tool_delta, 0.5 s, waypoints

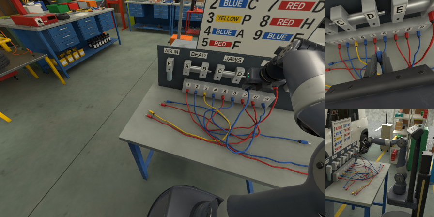R 369 319 432, 9 83 56, 99 0 -16, 16. Base. Camera 531, 0 73 69, 100 0 0

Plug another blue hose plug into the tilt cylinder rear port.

R531566557490500512484 B500500500
